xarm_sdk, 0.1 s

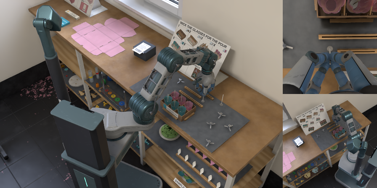R 531 -335 85, 0 0 -100, 92 38 0, 1, tips 0 -10 159, 11 0 160, 0 11 159, -10 0 159. Base. Camera -783 -666 1385, 62 35 -70, 46 -89 -4
arm.set_servo_cartesian([531.4, -334.6, 84.7, 179.9, 0.2, 112.5])
arm.set_gripper_position(6)
arm.move_thumb(0.0, -9.5, 159.2)
arm.move_index(10.9, 0.0, 159.6)
arm.move_middle(0.0, 10.7, 159.0)
arm.move_ring(-9.8, 0.0, 158.9)
base.move(0.0, 0.0, 0.0)

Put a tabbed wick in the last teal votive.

arm.set_servo_cartesian([531.4, -334.7, 85.2, 179.9, 0.2, 112.5])
arm.set_gripper_position(0)
arm.move_thumb(0.0, -1.3, 154.6)
arm.move_index(-0.5, 0.0, 153.9)
arm.move_middle(0.0, 0.1, 153.5)
arm.move_ring(0.4, 0.0, 153.6)
